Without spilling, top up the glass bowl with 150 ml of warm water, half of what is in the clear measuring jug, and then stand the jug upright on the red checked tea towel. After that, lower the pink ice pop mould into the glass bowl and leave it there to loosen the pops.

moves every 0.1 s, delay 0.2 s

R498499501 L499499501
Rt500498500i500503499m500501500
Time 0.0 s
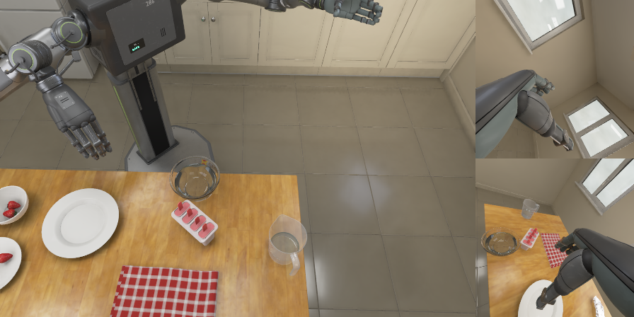C556 R395687399500600500568500427114t518487647i525624648m505625649r485625645l467623622e301671402 L595655501501483401400507498114t518513647i525376648m505376649r485375645l467377622e544712620

Rt500490496i500512494m500507496r500503498l500501499
Rt498480490i500521487m500515491r500511494l499507496
Rt499476484i500523483m500524483r500521486l498514490
Rt503480484i500519483m500522482r500520485l497524479
Rt502488488i500511488m500514487r500517485l498517484
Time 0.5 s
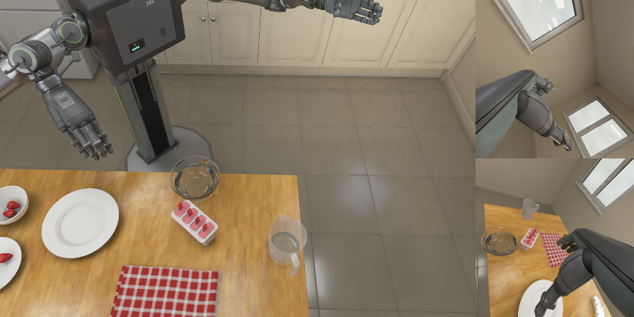C556 R395687399500600500568500427114t517472640i525640641m505636642r485633640l466625621e301671402 L595655500501483401400507498114t518513647i525376648m505376649r485375645l467377622e544712620

Rt499495494r500511490l498513486
Rt499498498
Rt500500499i500499501m500499501r500499500l500502498
R501499499500500499500t500504502i500495504m500496504r500494505l503492509
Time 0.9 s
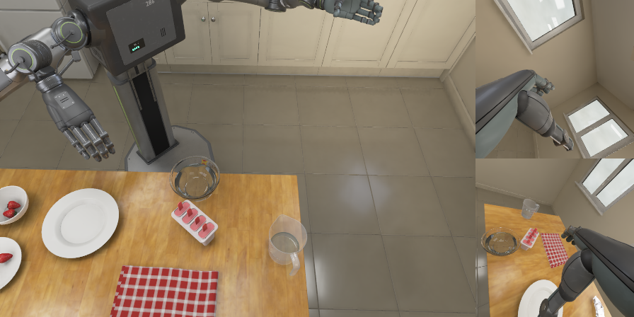C556 R395686399500600500568500427114t518456626i525654626m505654627r485654623l464646603e301671402 L595655500501483401400507498114t518513647i525376648m505376649r485375645l467377622e544712620

R504498497500501497500t500507507i500492508m500492507r500491508l503489512
R511496492501502494500t500510510i500490509m500490509r500490509l502489511
R517494487502503491500t500512509i500489509m500489509r500490509l501496504
R525493480503504487500t500512507i500489508m500489508r500491508l500497503
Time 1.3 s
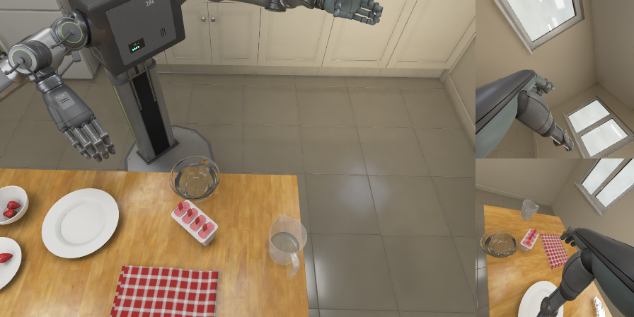C556 R396686398501600500568499427114t518462631i525648632m505648632r485647629l466638611e302672402 L595655501501483401400507498114t518513647i525376648m505376649r485375645l467377622e544712620

R532491474503506483500t500509505i500495504m500495504r500495504
R538490468504507480500t500504503m500499501r500497502
R540490464504508478500t500503502i500494502m500497501
R541491461505509478500t500491495i500498501m500498501
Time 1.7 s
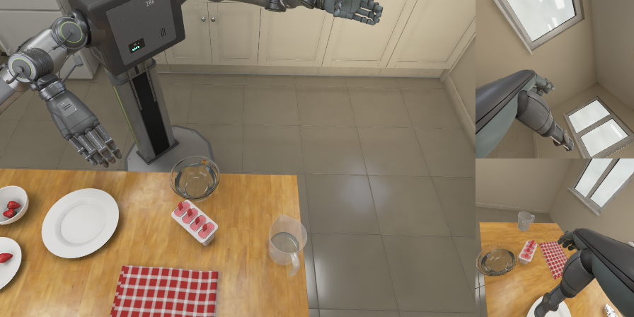C556 R407683390520598504562490422114t518476640i525637640m505638641r485637637l467633616e308680399 L596655501501483401400507498114t518513647i525376648m505376649r485375645l467377622e544712620

R541492459505510478500t500494496
R541494458505510478500t500500499i500502500m500500501
R541496456505511478500
R541500455506511479500t500506503
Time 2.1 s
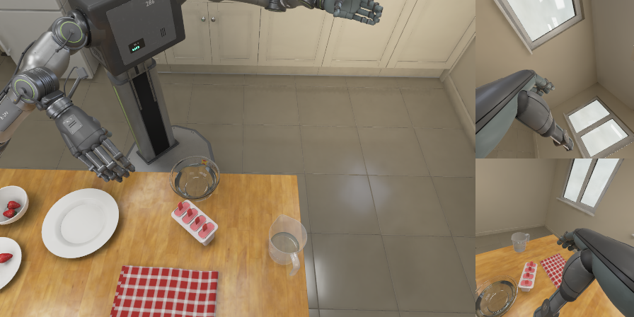C556 R423680376544590507550482416114t518472638i525636641m505636642r485637638l467632616e318692396 L595655500501483401400507498114t518513647i525376648m505376649r485375645l467377622e544712620

R541503454506512479500t500518506i500489504m500494501
R542509453507513480500t500499500i500499500m501500500
R542513454507513481500t500496499m500502500
R543519455507513482500i500506498
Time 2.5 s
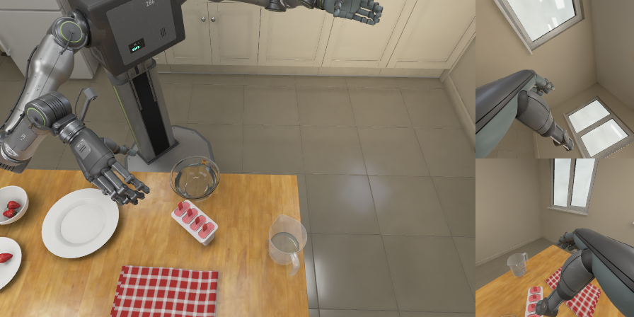C556 R438680360564576506534479409114t518484643i525630644m505633643r485637638l467632616e332704396 L595655501501483401400507498114t518513647i525376648m505376649r485375645l467377622e544712620

R543524458507513483500
R544530461507513485500
R544535465507513486500
R545539471506512488500
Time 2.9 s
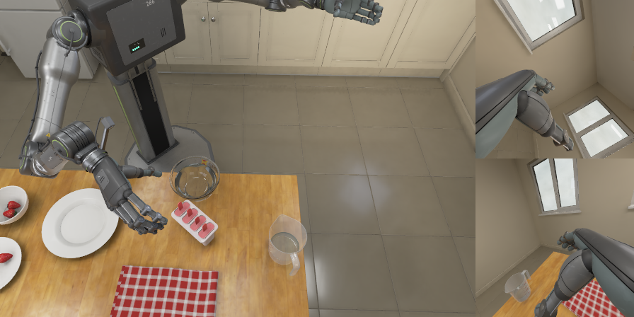C556 R451686347577564503519481404114t518476641i525636642m505636643r485637638l467632616e344714397 L596655500501483401400507498114t518513647i525376648m505376649r485375645l467377622e544712620

R546543477506511490500
R546546483506510492500
R547548489505510493500
R547549495505509494500
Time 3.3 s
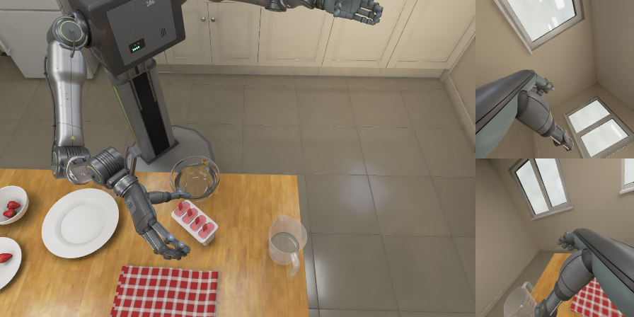C556 R469701335585552497503489401114t518476641i525636642m505636643r485637638l467632616e365728404 L596655501501483401400507498114t518513647i525376648m505376649r485375645l467377622e544712620

R547549501504507495500
R546549507504506497500
R546549512504505498500
R546547517503504498500
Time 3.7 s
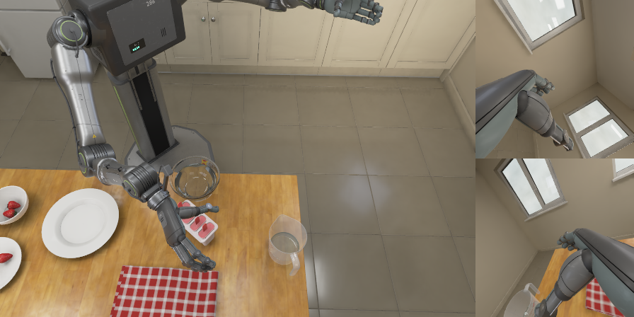C556 R485717334588547493495494400114t518476641i525636642m505636643r485637638l467632616e381735413 L596655501501483401400507498114t518513647i525376648m505376649r485375645l467377622e544712620

R546546521503503499500
R544544525
R542541528502501500500
R537536528
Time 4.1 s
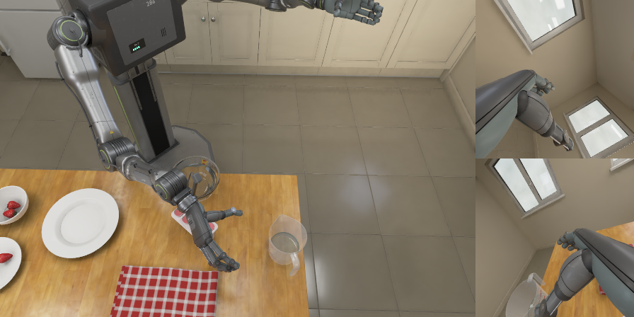C556 R500731339588546491491498400114t518476641i525636642m505636643r485637638l467632616e391740421 L596655501501483401400507498114t518513647i525376648m505376649r485375645l467377622e544712620

R532530526501500500500
R524522522
R516515517501499500500
R509509511
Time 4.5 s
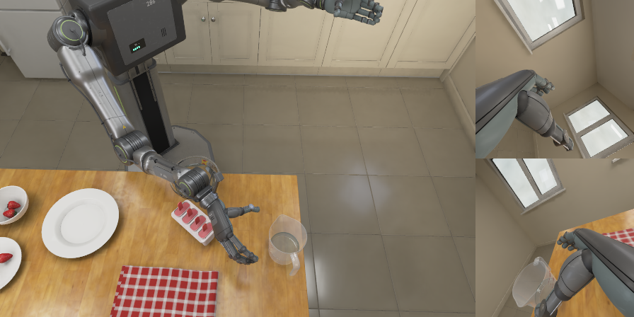C556 R513743348588547492491499400114t518476641i525636642m505636643r485637638l467632616e401743430 L596655501501483401400507498114t518513647i525376648m505376649r485375645l467377622e544712620

hold
hold
hold
hold
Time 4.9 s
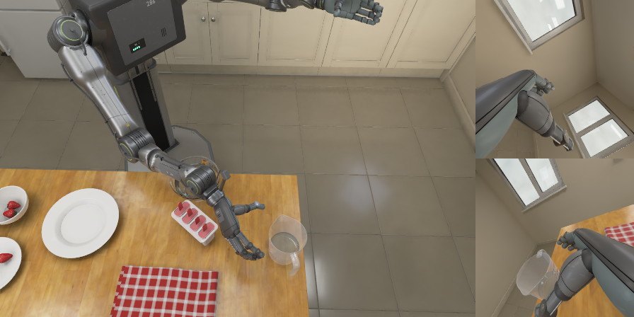C556 R516747352588547493492500400114t518476641i525636642m505636643r485637638l467632616e405744434 L596655501501483401400507498114t518513647i525376648m505376649r485375645l467377622e544712620

hold
hold
R496498500
hold
hold
R498498500
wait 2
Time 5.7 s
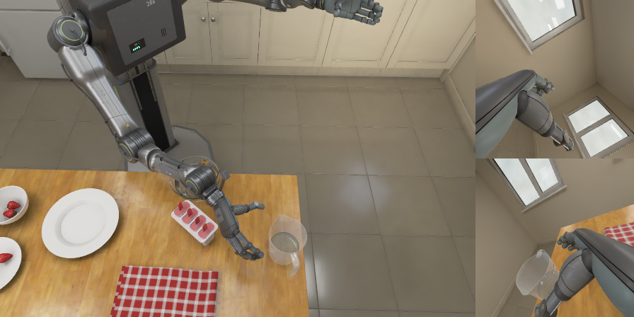C556 R516746352588547493492500400114t518476641i525636642m505636643r485637638l467632616e404744434 L596655501501483401400507498114t518513647i525376648m505376649r485375645l467377622e544712620

R501501499
R505505498
R512510497500499501500
R518515496500498501500
R525519495
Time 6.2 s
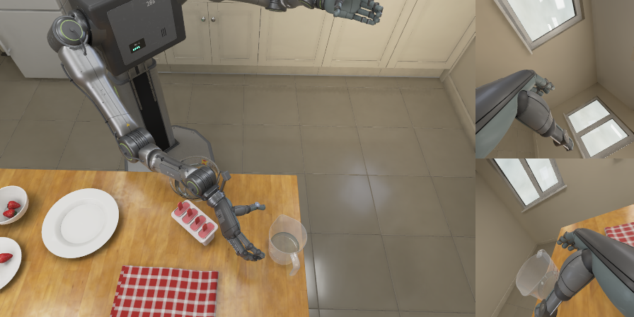C556 R517748351588547493492500400114t518476641i525636642m505636643r485637638l467632616e405743433 L596655501501483401400507498114t518513647i525376648m505376649r485375645l467377622e544712620

R529521495500498500500
R530520496
R528517497
R522513499
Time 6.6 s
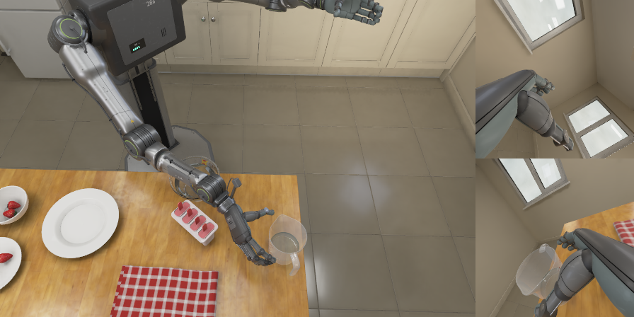C556 R526754349588547495495500400114t518476641i525636642m505636643r485637638l467632616e411737432 L596655501501483401400507498114t518513647i525376648m505376649r485375645l467377622e544712620

R515509500
R509505501
R504502501
hold
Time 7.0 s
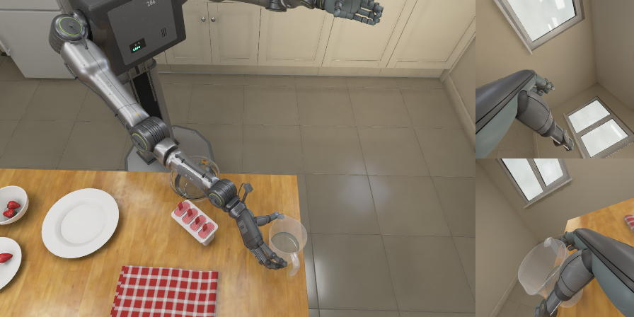C556 R534759348588547496495500400114t518476641i525636642m505636643r485637638l467632616e421726431 L596655501501483401400507498114t518513647i525376648m505376649r485375645l467377622e544712620

hold
hold
hold
hold
hold
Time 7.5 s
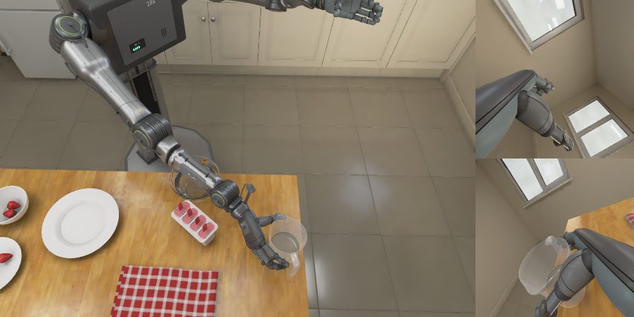C556 R536760348588547495495500400114t518476641i525636642m505636643r485637638l467632616e424721431 L596655501501483401400507498114t518513647i525376648m505376649r485375645l467377622e544712620

R496497502
R495497503
hold
hold
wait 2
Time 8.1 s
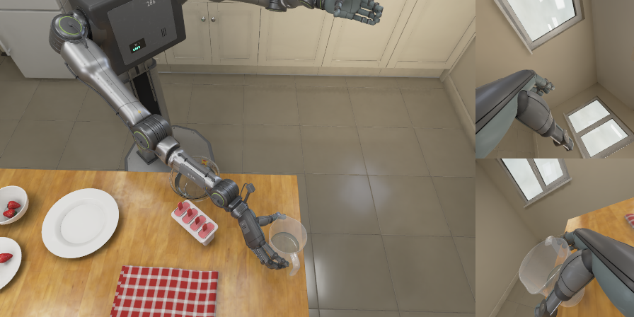C556 R535760349588548495495500400114t518476641i525636642m505636643r485637638l467632616e423723431 L596655501501483401400507498114t518513647i525376648m505376649r485375645l467377622e544712620

R497497501t500503502i500496502m500496502r500497502l500490507
Rt500506503i500494503m500494503r500495503l500488508
Ri500495503m500494503r500495503
Rt500503502i500496503m500495503r500495503l500496502
Ri500496503m500496503r500495503l500496502
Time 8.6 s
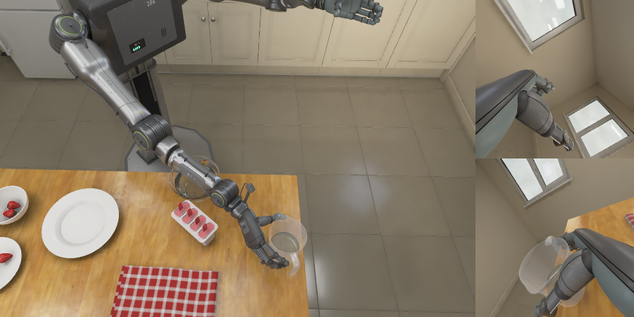C556 R535760349588547495495500400114t518480643i525631644m505631645r485633640l467622623e423723431 L596655501501483401400507498114t518513647i525376648m505376649r485375645l467377622e544712620

Rt500498499i500495503m500496503r500495503l500499500
Ri500493503m500495502r500495502l500502499
Ri500498501m500494501r500495501
Rm500495500r500495500
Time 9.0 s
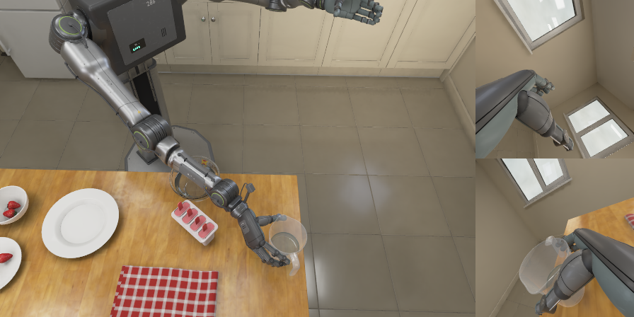C556 R535760349588547495495500400114t518480644i525628647m505627649r485627644l467618625e423723431 L596655501501483401400507498114t518513647i525376648m505376649r485375645l467377622e544712620

Rm500496500r500495500
Rm500496500r500495500
Rm500496500r500494500
Rm500496500r500494500
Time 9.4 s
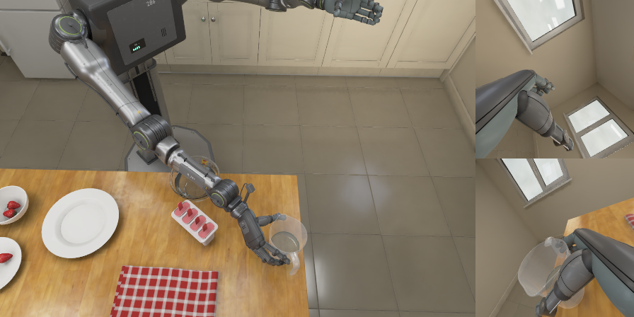C556 R535760348588547495495500400114t517479642i525627647m505620649r485620644l467621623e423723431 L596655501501483401400507498114t518513647i525376648m505376649r485375645l467377622e544712620

Rm500496500r500494500
Rt501505502i500495502m500499500r500501500l500499501
Rt501526506i500484504m500494500l500496502
Rt501546506i499475506m500488500l500495503
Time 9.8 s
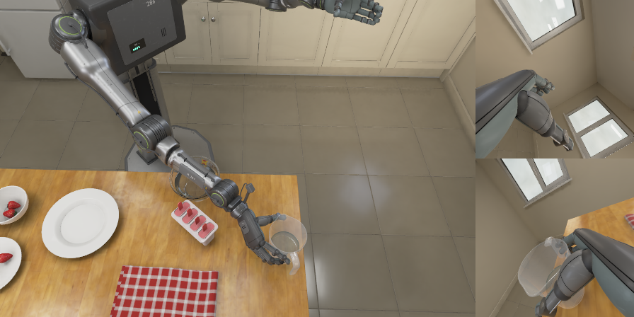C556 R535760348588547495495500400114t517478642i525627647m505616649r485613644l467621623e423723431 L596655501501483401400507498114t518513647i525376648m505376649r485375645l467377622e544712620

Rt501554503i499471505m500483500
Rm500481500
Ri500468506
Rm500483500
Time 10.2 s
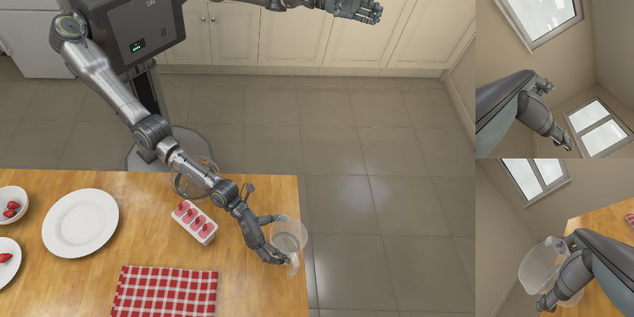C556 R535760349588547495495500400114t518484645i525625648m505616649r485616644l467616626e423723431 L596655501501483401400507498114t518513647i525376648m505376649r485375645l467377622e544712620

hold
hold
hold
hold
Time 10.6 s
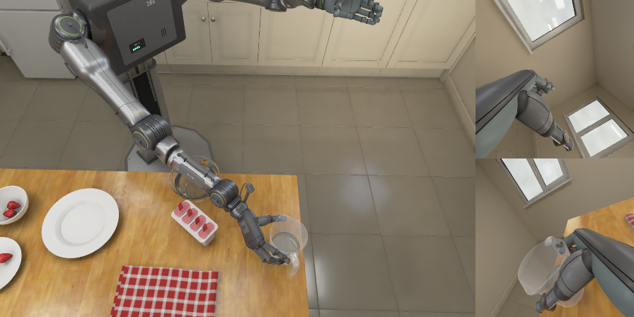C556 R535760348588547495495500400114t518484645i525624648m505616650r485616644l467616626e423723431 L596655501501483401400507498114t518513647i525376648m505376649r485375645l467377622e544712620

hold
hold
hold
Rt501550501m500482499
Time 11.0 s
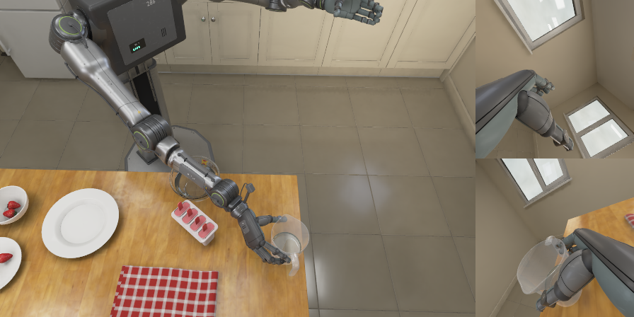C556 R535760349588547495495500400114t517485646i525623649m505616650r485616644l467616626e423723431 L596655501501483401400507498114t518513647i525376648m505376649r485375645l467377622e544712620

hold
R497497501
R497494502
R497488502
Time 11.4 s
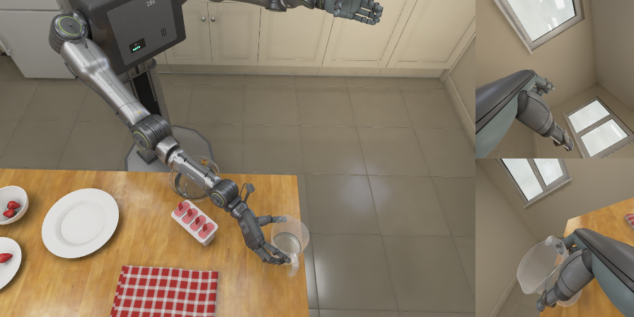C556 R535760349588547495495500400114t517485646i525624649m505616650r485616644l467616626e423723431 L596655501501483401400507498114t518513647i525376648m505376649r485375645l467377622e544712620

R496480503
R492472504499499500500
R486464508497498499500t504549501i499469505
R481462511496497498500
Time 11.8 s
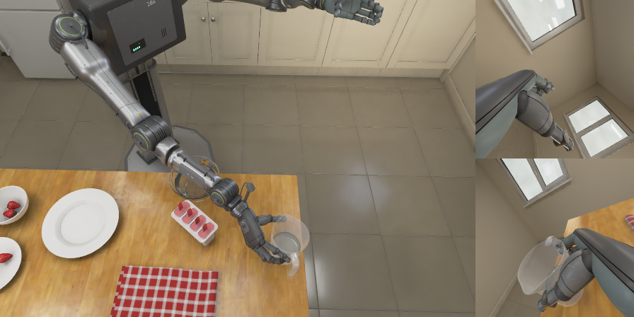C556 R535757349588548495495500400114t515485646i525623649m505617650r485616644l467616626e421726431 L596655500501483401400507498114t518513647i525376648m505376649r485375645l467377622e544712621

R476459515496495497500
R472459518495494497500
R467457522494493497500t504548501
R462456526493492496500
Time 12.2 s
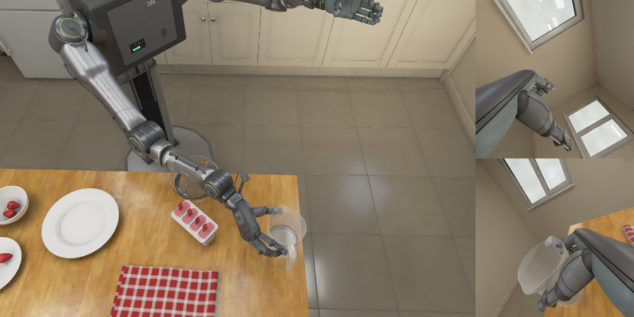C556 R530746352588547496497497400114t515485646i524624648m505617650r485616644l467616626e415734432 L596655501501483401400507498114t518513647i525376648m505376649r485375645l467377622e544712621

R457456529492492496500
R453460531491491496500 L497498501
R450467533491490495500
R447475535490489495500
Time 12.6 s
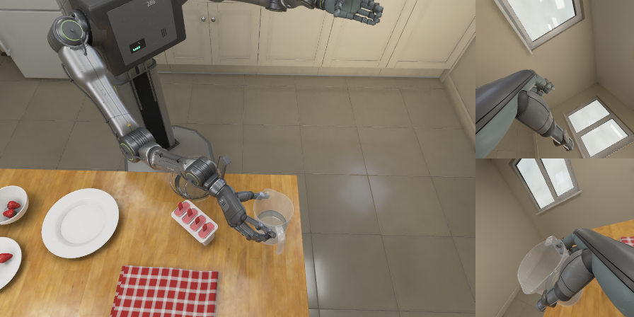C556 R519733360590544499505490401114t516485646i524624648m504617650r485616644l467616626e404744434 L596655501501483401400507498114t518513647i525376648m505376649r485375645l467377622e544712621

R445484535490488494500
R445491536489489494500t504547501i500467505
R448497534487490493500
R453500532485491492500
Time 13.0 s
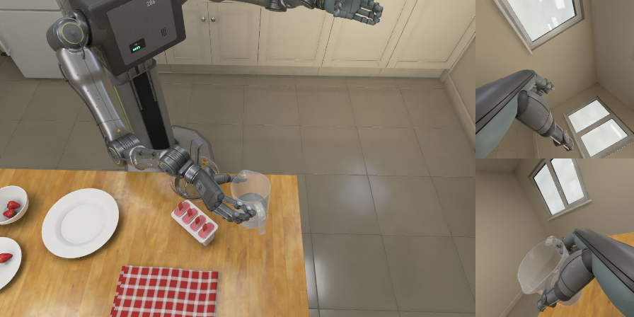C556 R502723371592540505515478404114t516485646i524624648m504617649r485616644l467616626e389755436 L596655501501483401400507498114t518513647i525376648m505376649r485375645l467377622e544712620

R460502528484493490500
R467504524483495489500
R473505519483497488500
R478506516483498488500t501546502
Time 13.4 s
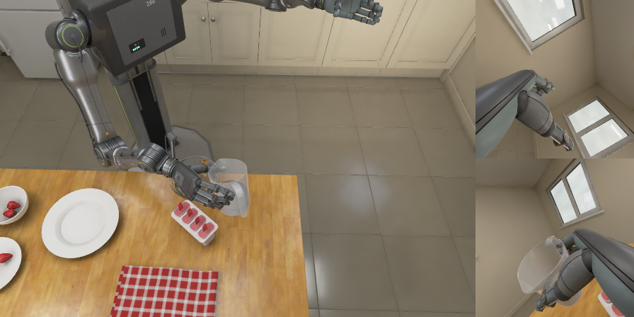C556 R485723383594533508522459411114t518485646i524624648m504616649r485616644l467616626e369766444 L596655501501483401400507498114t518513647i525376648m505376649r485375645l467377622e544712620

R480506512485499489500
R481506510487500490500
R482506508489500491500
R483506507490500492500
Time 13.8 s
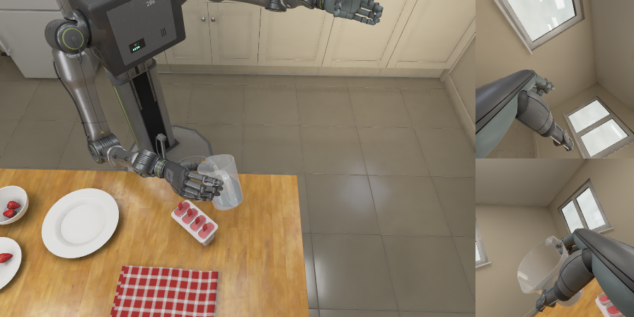C556 R479725388597524505518442421114t518484646i524624648m504616649r485616644l467616626e363770450 L596655501501483401400507498114t518513647i525376648m505376649r485375645l467377622e544712620

R485505505491500493500
R487504503492500495500
R489502503494500496500t500546502m501482500
R492501502496500497500
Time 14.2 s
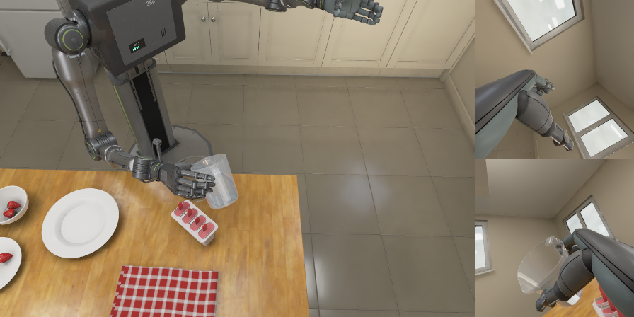C556 R474727391599515503512431428114t518484646i524624648m504616649r485616644l467616626e358773455 L596655501501483401400507498114t518513647i525376648m505376649r485375645l467377622e544712620

R494499502
R497498501499500498500
hold
R498497501499500499500
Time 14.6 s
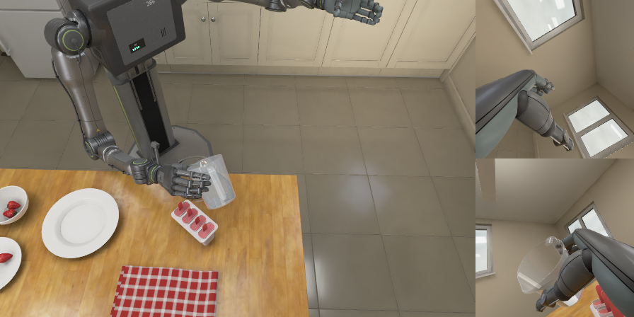C556 R471728391599512502510427432114t518484646i524624648m504616650r485616644l467616626e355774457 L596655501501483401400507498114t518513647i525376648m505376649r485375645l467377622e544712620

Rt499545502
hold
hold
hold
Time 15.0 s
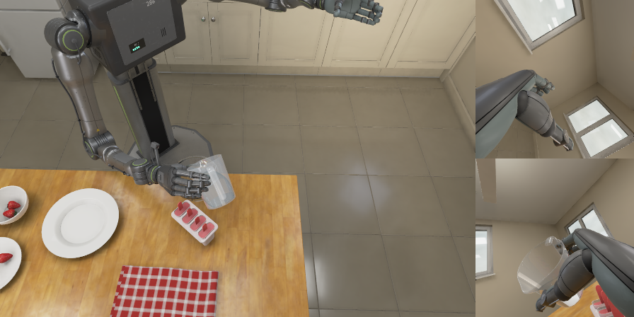C556 R471728391599511501509427432114t517484646i524624648m504616650r485616644l467616626e355774457 L596655501501483401400507498114t518513647i525376648m505376649r485375645l467377622e544712620

hold
R500498501
hold
R500497501
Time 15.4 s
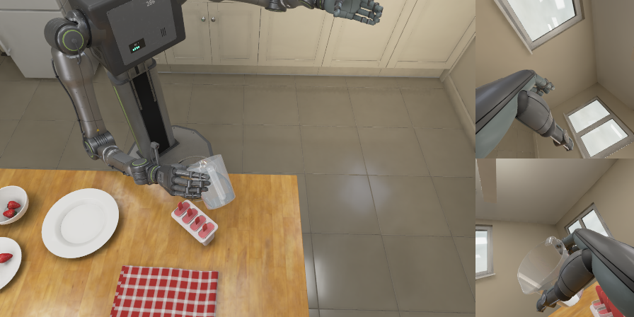C556 R471728391599511501509427433114t517485646i524624648m504616650r485616644l467616626e355774457 L596655501501483401400507498114t518513647i525376648m505376649r485375645l467377622e544712620

hold
hold
hold
R498498501499500499500
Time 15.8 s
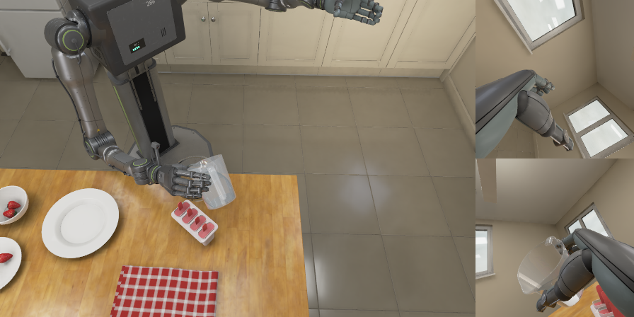C556 R472729391599511502509427433114t516485646i524624648m504616650r485616644l467616626e356774457 L596655501501483401400507498114t518513647i525376648m505376649r485375645l467377622e544712620

R497499501498500499500
R497501500496499499500
R496502500494498499500
R495503500492498499500
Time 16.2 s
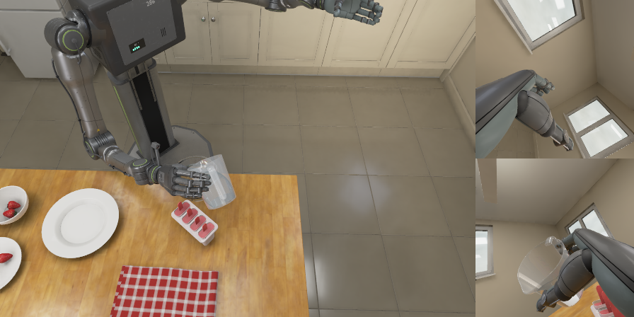C556 R472729391599511501509426433114t516485646i524624648m504616650r485616644l467616626e356774457 L596655501501483401400507498114t518513647i525376648m505376649r485375645l467377622e544712620

R494503500491498499500
R493503500491498499500
R493502500491498498500
R494501501491499498500
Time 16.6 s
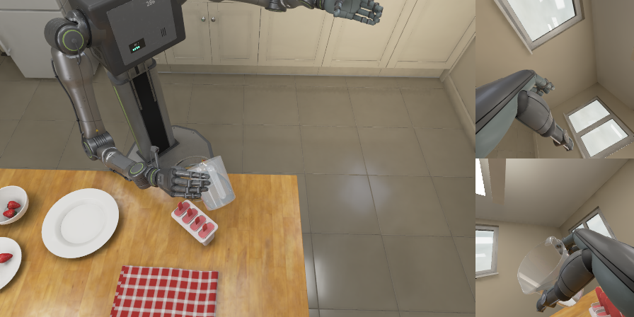C556 R471730391599511503510421440114t517484646i524624648m504616650r485616644l467616626e354773455 L596655501501483401400507498114t518513647i525376648m505376649r485375645l467377622e544712620

R495499501492499497500
R497498501493499497500t501544502i500466505m501481500
R497497502494500496500
R497496502495500496500
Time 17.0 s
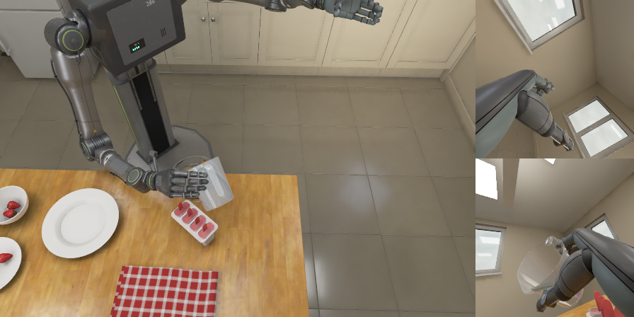C556 R469731391600509503510415448114t517484646i525624648m505616650r485616644l467616626e353772454 L596655501501483401400507498114t518513647i525376648m505376649r485375645l467377622e544712620

R497496503495500496500
R497496503495500497500
R497495503494500497500
R497496503494500497500
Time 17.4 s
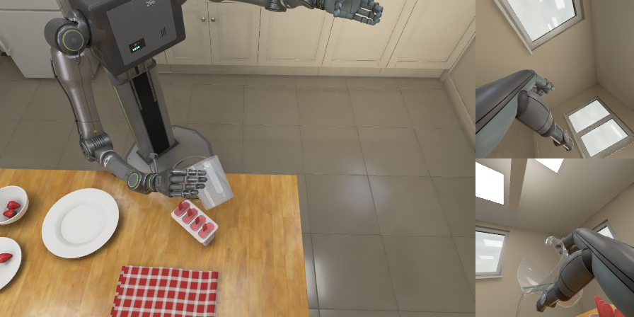C556 R469731391600506503507412453114t517484646i525624648m505616650r485616644l467616626e353772454 L596655501501483401400507498114t518513647i525376648m505376649r485375645l467377622e544712620

R498496502494500497500
R498496502495500496500
R498496502495500496500
R497496502496500497500
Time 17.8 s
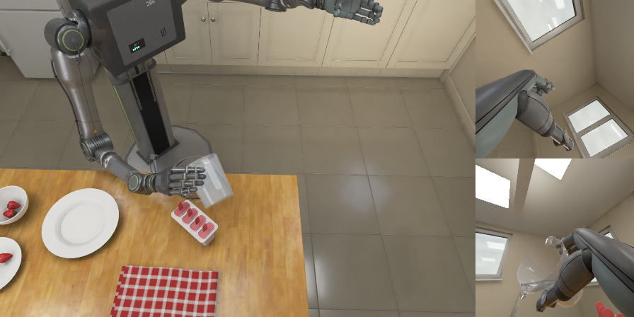C556 R468730392600503502504409459114t517484646i525624648m505616650r485616644l467616626e354772454 L596655501501483401400507498114t518513647i525376648m505376649r485375645l467377622e544712620

R497497502496500498500
R497498502497499498500
R498498501
hold
